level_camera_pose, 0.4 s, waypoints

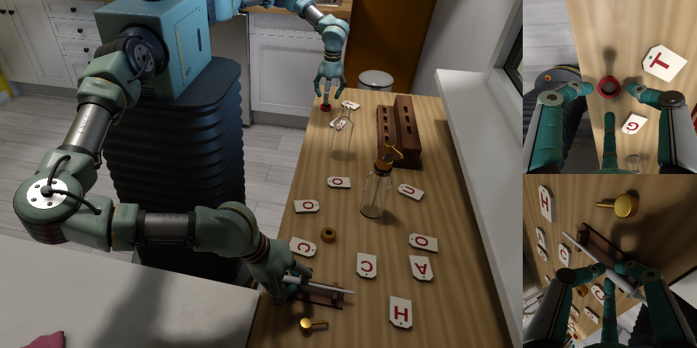R 73 663 438, 54 83 12, -81 48 34, 17, tips 0 -15 146, 15 8 147, -15 8 147. L 250 649 1232, 0 100 0, 97 0 24, 56, tips 0 36 147, 32 -18 146, -31 -18 147. Base. Camera 701, 0 64 77, 100 0 0
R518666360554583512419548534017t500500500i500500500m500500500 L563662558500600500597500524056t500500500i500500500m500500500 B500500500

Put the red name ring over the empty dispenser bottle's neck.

R518666360554583512419548534002i487498494m512499495 L563665558500600500597500524056i501500500
